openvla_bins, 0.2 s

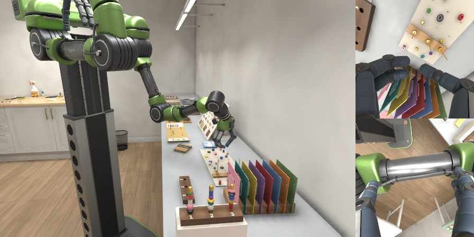R -339 -315 676, 1 96 27, 79 16 -59, 126, tips 0 -75 146, 12 74 147, -12 74 147. L 225 138 973, -1 98 19, 86 -9 50, 15, tips 0 17 130, 12 -16 130, -12 -16 130. Base. Camera 1437, -1 -96 -27

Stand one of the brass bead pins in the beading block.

128 128 128 128 128 128 255 128 128 128 128 128 128 128 128 128 142 153 145 136 113 123 31 128 128 128 128 128 128 128 128 128 128 128 128
